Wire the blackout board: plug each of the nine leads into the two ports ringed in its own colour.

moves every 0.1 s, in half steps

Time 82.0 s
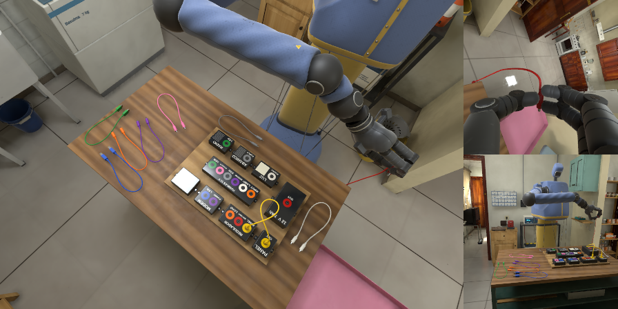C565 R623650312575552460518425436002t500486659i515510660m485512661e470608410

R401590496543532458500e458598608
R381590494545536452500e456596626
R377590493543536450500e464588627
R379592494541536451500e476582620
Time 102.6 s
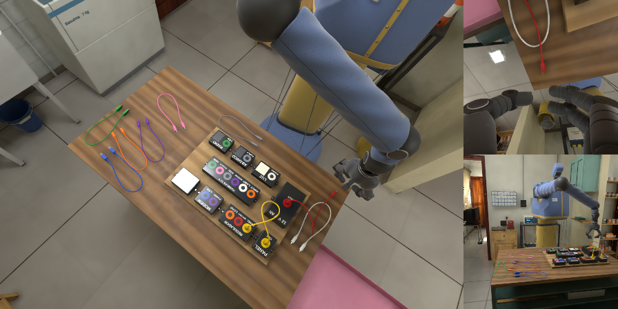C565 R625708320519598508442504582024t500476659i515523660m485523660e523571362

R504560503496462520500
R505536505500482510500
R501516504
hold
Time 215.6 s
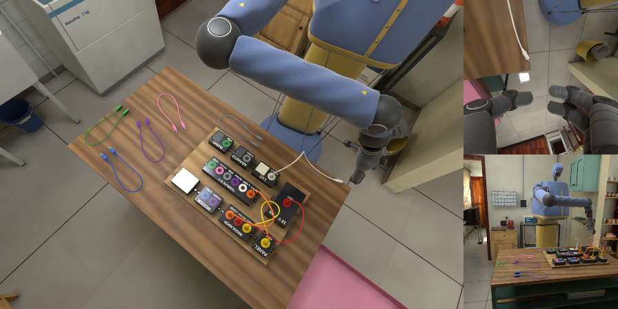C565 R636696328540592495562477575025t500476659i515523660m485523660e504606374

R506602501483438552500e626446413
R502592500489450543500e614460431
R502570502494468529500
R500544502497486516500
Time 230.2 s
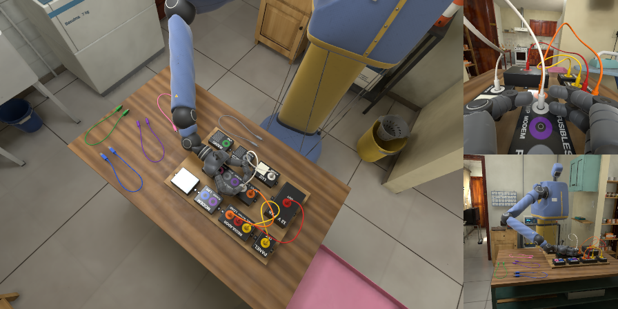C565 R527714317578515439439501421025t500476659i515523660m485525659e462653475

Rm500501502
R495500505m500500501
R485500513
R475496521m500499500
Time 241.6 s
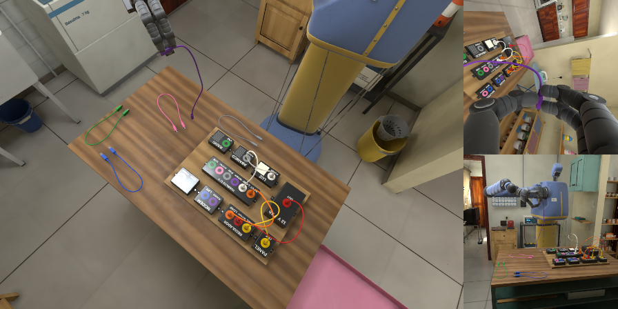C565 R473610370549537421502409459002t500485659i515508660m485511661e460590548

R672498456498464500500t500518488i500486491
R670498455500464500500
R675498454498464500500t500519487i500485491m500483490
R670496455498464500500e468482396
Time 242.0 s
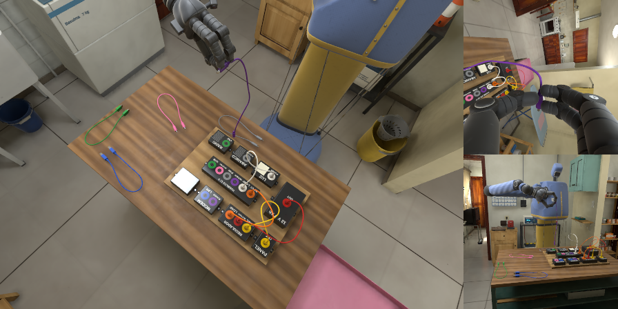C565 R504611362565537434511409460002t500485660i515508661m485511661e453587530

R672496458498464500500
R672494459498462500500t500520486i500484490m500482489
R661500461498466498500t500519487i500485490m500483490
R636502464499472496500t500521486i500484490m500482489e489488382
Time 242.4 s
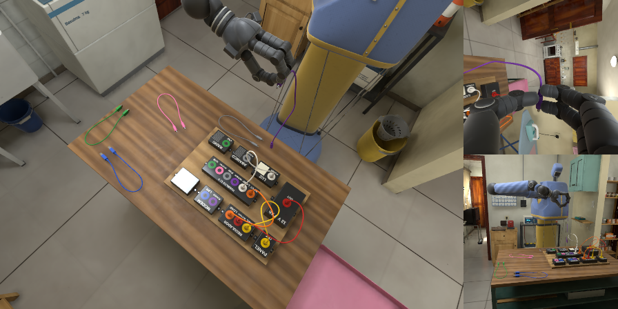C565 R540611353580536452521408466002t500485660i515508661m485511661e447584503

R619510469501476496500e494490389
R603526474505480495500e498500398
R589558475511484494500i500484489m500481489e502512402
R576586477518486493500t500520486
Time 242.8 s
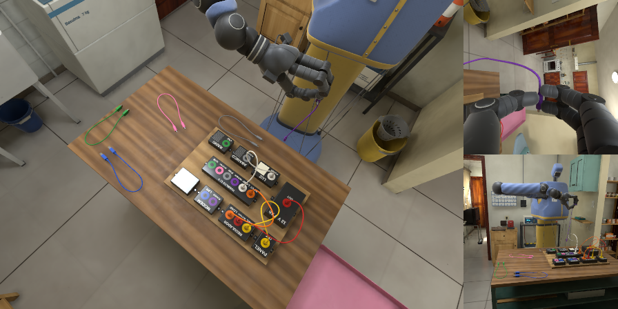C565 R566618347589534469523409466001t500486660i515508661m485511661e447583479

R561610480522490492500t500517489i500487491m500484491
R548626483526496491500t500515490i500488492m500485492e507550428
R529628490531502490500t500517489i500487491m500484491e508550449
R510630500537508487500t500519487i500485490m500483490e506558471
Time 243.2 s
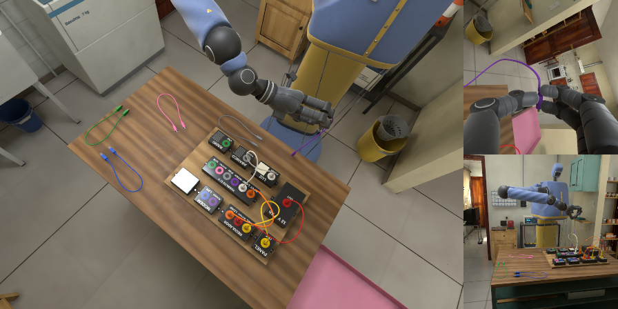C565 R576643343592533480519416450001t500485660i515508661m485511661e448592462

R489630512548516483500t500521486i500484489m500481489e503570505
R465630519557526479500t500519487i500485490m500483490e500574531
R435630519560534476500t500521486i500484489m500481489e498570559
R406624511561540474500e499562567
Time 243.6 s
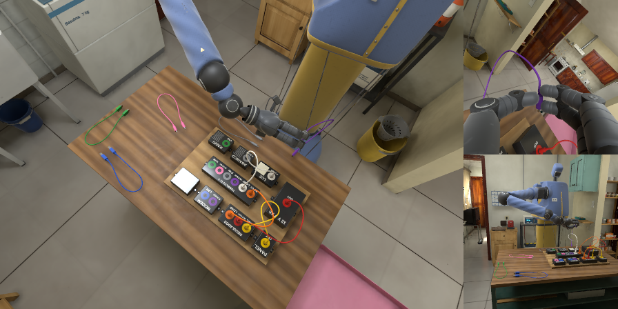C565 R569671345593526476496441419001t500486660i515508661m485511661e449607467

R377602493554542474500e499550573
R359580473548544475500e501542564
R350560457542544476500e502530551
R355550448533542478500e504530531
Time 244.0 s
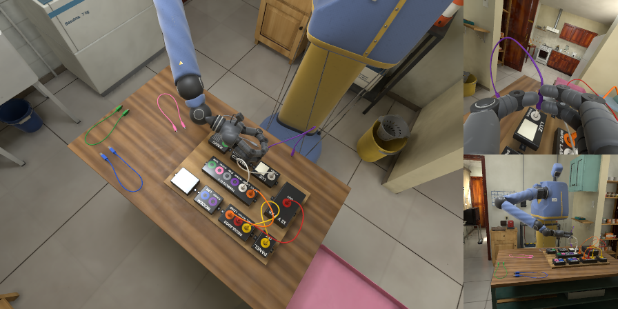C565 R540690340588521457461478411001t500486660i515508661m485511661e449615479

R368556445529538479500
R395562446522532484500
R433560448512522490500
R473546454505512495500
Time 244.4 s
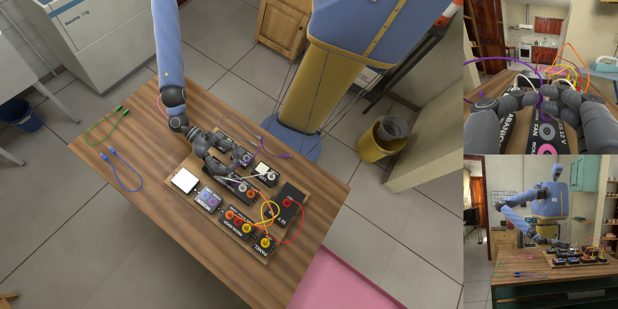C565 R517702330580519443442498418001t500486660i515508661m485511661e451624479

R508526461500506498500
R526510473
R524500484
R516496491
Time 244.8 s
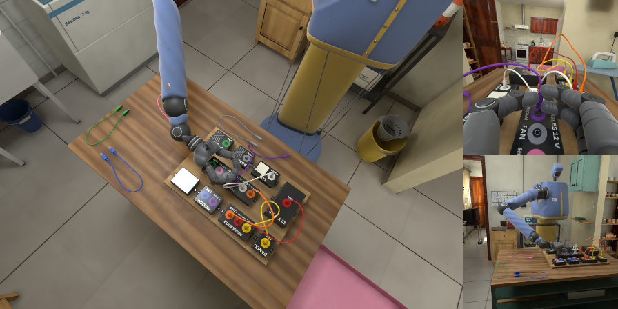C565 R518708323578519440439500421001t500486660i515508661m485511661e452629474

Re502500492
hold
hold
hold
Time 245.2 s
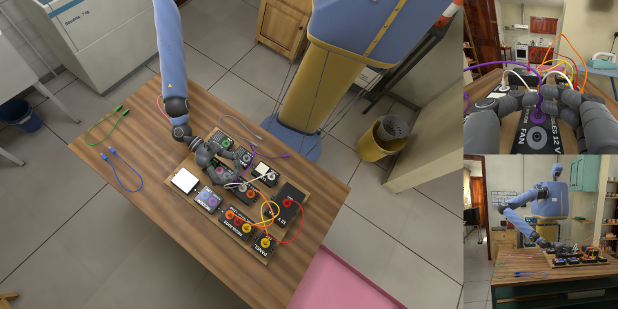C565 R519708322578519440439499421001t500486660i515508661m485511661e452628473

hold
hold
hold
hold
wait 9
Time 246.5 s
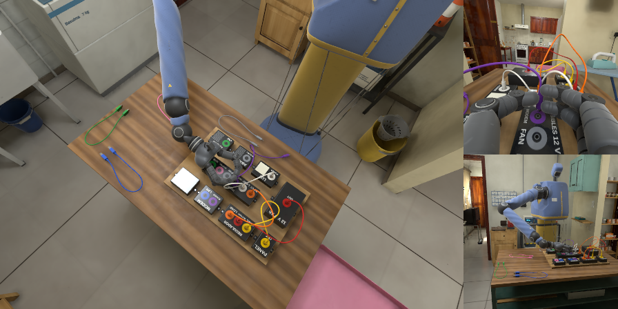C565 R519708322578519440439499421001t500486660i515508661m485511661e452628473

R502500502495502495500
R501506504490502488500
R503510507490500488500
R502508502
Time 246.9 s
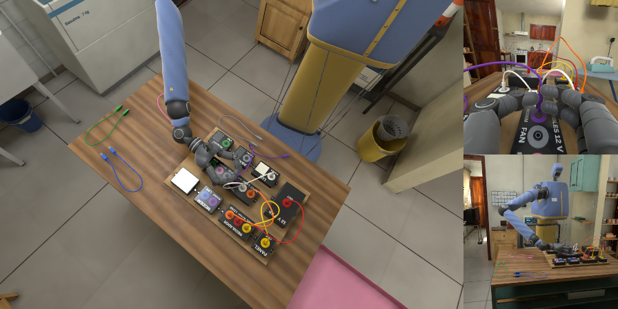C565 R519709323578511439439499421001t500486660i515508661m485511661e454633474

R504508499
R509508498
R509506498
R506506499
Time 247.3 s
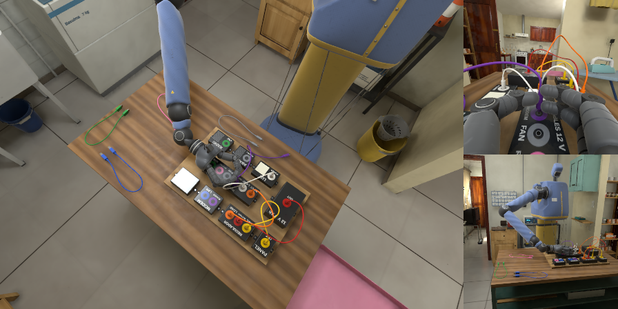C565 R519711322579510439439499421001t500486660i515508661m485511661e455635473

R502506500
R500508502
R500510502
R504496501
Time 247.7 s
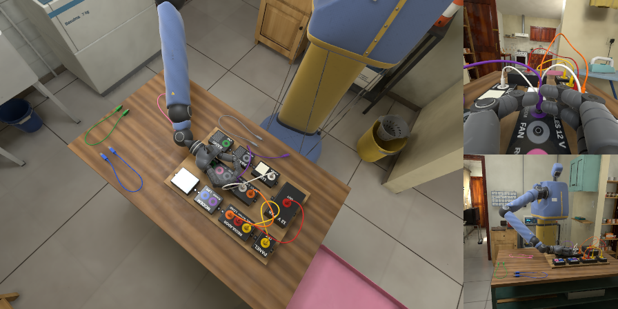C565 R519713322579510439439499421001t500486660i515508661m485511661e455636472

R504494501
hold
hold
hold
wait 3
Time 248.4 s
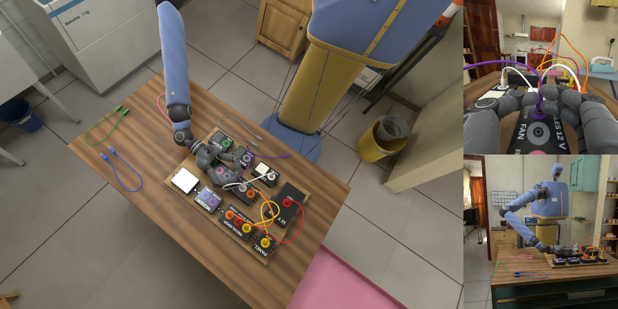C565 R519712322578510439439499421001t500486660i515508661m485511661e455636472

R502496502
R502492502
R502492502
R502494502498500498500
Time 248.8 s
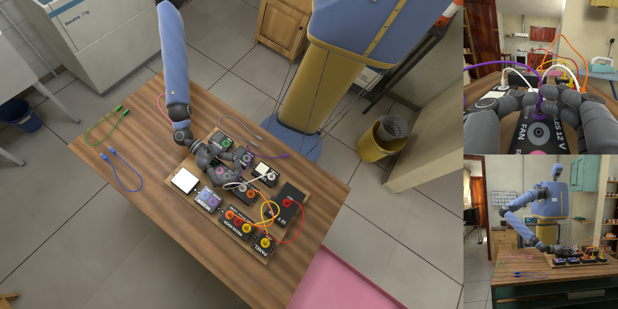C565 R519711322578510439439499421001t500486660i515508661m485511661e455636473

R504498503
R504504503
R502508502
R502508502
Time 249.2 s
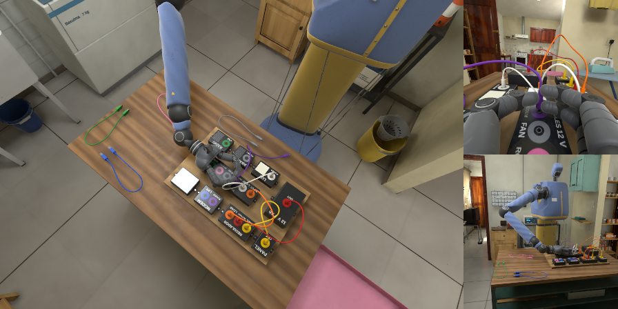C565 R519712323579509439439499421001t500486660i515508661m485511661e455637473

R502508502
R504510503
R504514503502500500500
R504516503
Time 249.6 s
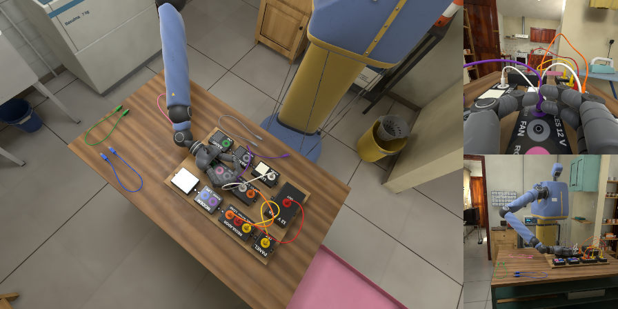C565 R519713322579509439439499421001t500486660i515508661m485511662e455638472

R503520505
R503524505
R504524503
R504526503
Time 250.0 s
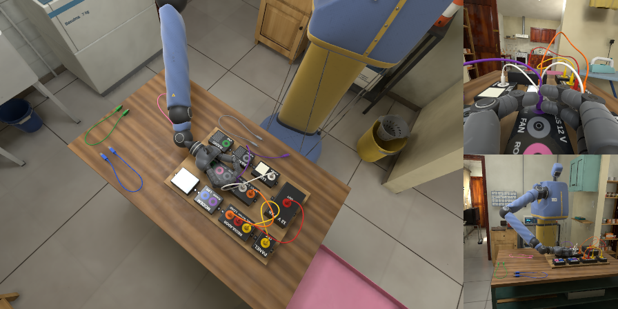C565 R519714322579508439439498421001t500486660i515508661m485511662e456638472

R504530503
R503536505
R500500498500500500500
hold
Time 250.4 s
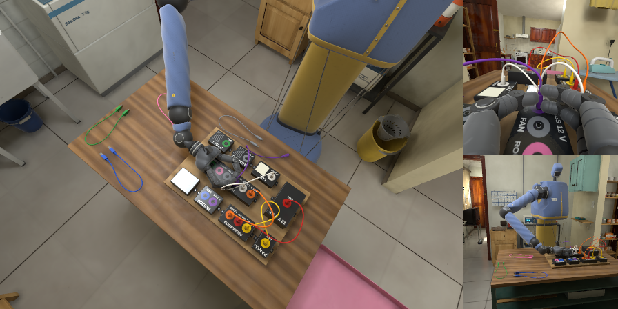C565 R519714322579509439439498421001t500485660i515508661m485511662e456639471

R502498498
hold
hold
hold
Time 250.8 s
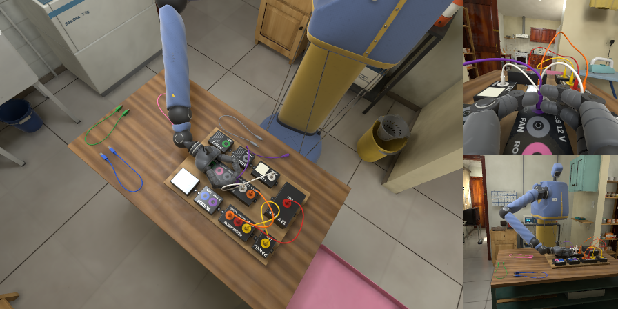C565 R519714322579508439439498421001t500485660i515508661m485511662e456639472

R504496503500500500500
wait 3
Rt500521485i500483489m500481488
Rt500517488i500487491m500485491
R502498500t500505493i500500495m500497495
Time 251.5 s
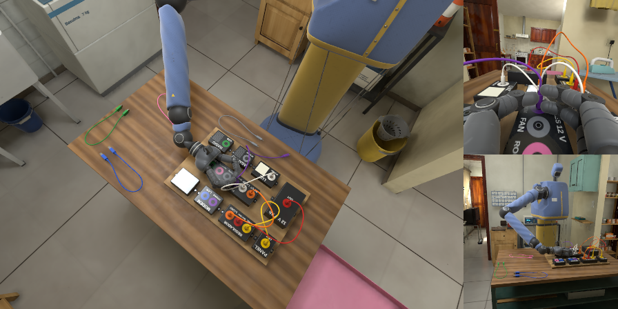C565 R519714322579509439439497421001t500485660i515508661m485511662e456639472

Rt500494498i500512498m500509498
Rt500490500i500515499m500512499
Rt500489501i500514501m500513500
Rt500494500i500507501m500511500
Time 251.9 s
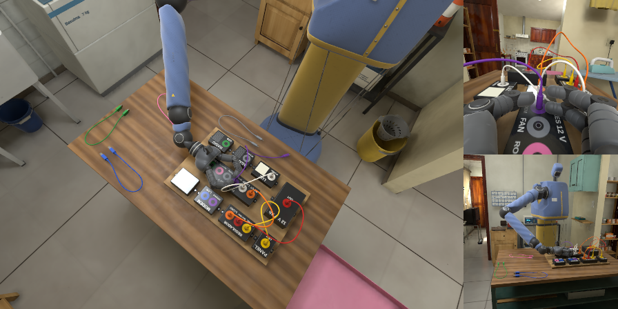C565 R519714322579508439439498421021t500477659i515521660m485520660e456639472

hold
Rm500505500
Rt500501500
Rm500501501
R502498502m500499501
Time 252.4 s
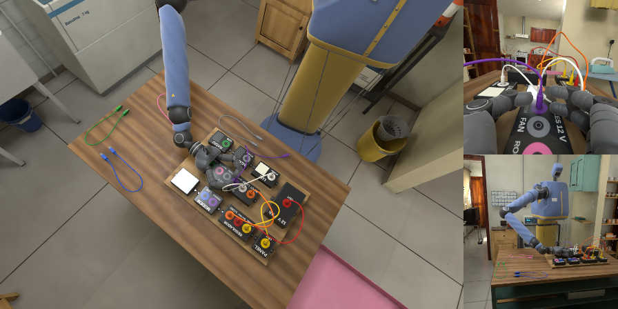C565 R519714322579508439439498421026t500476658i515523660m485527659e456639472

R499498504
R492498509m500498500
R480498516m500497500
R470492527m500497500
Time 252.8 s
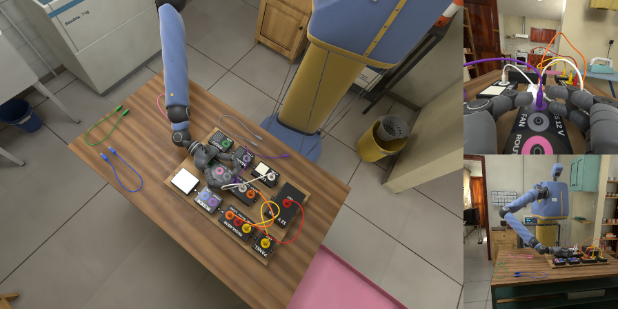C565 R517714324579508439439498421025t500476658i515523660m485525660e456638474

R463480533498500502500m500497500
R465450530487500514500
R478420520476498530500
R498400512464494546500e477428534
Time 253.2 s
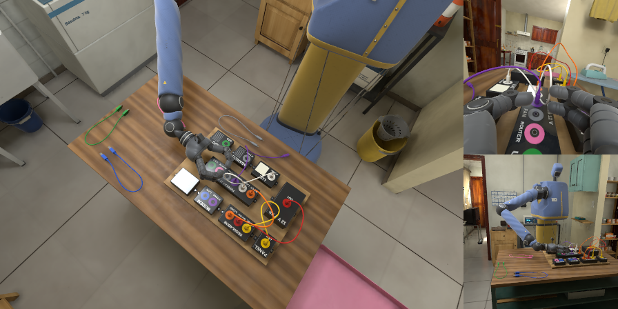C565 R510708329578510438439489421024t500476658i515523660m485523660e452630482

R514392509455488558500e482436539
R536400513450482565500
R561418523449474571500
R585446534448464573500
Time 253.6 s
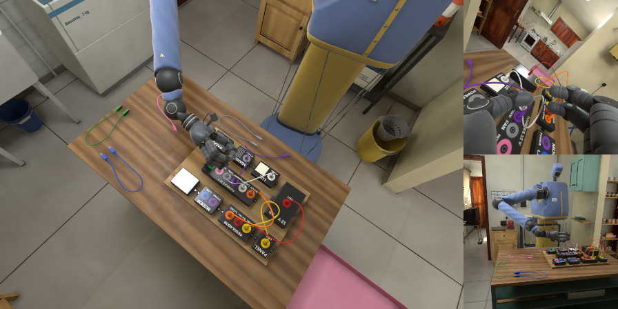C565 R516686332576525441468435431024t500476658i515523660m485522660e449615489

R606470540451456570500
R619488545451450568500
R623496548452444566500e495460454
R619498547452438564500
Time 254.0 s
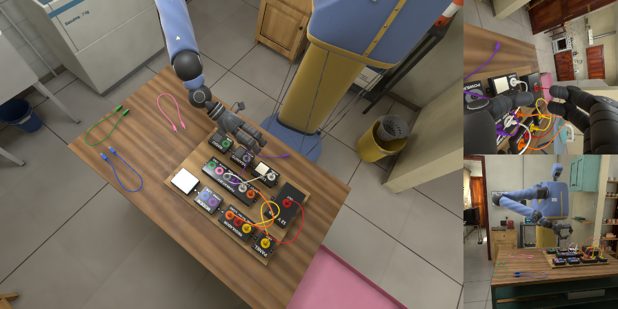C565 R539683342577545454527413460024t500476658i515523660m485522660e447606484

R616496544453432562500
R610498541453430558500
R607496538454426554500
R601498537455424552500e513460396
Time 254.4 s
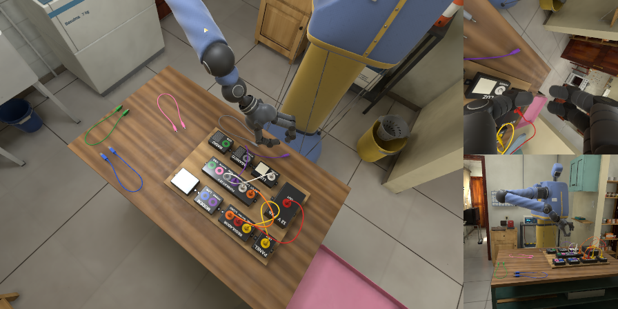C565 R562684351572564473569429515024t500476658i515523660m485522660e448600467

R593498535455422550500e518452383
R583506531459418549500
R569518524464416548500
R551534519466414546500e548454365
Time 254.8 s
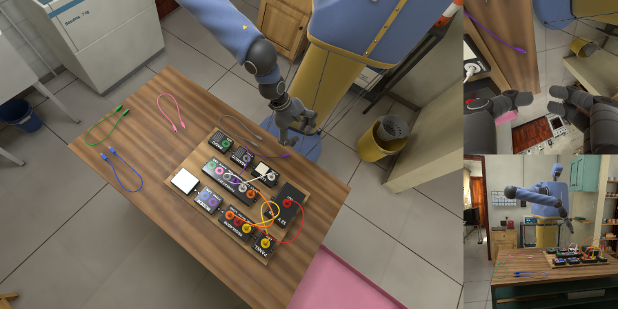C565 R579686358557581488561468573024t500476658i515523660m485522660e453590441

R534552513468412547500
R521570508474414546500
R512582502481414545500e575480362
R506588501485420542500e582488370
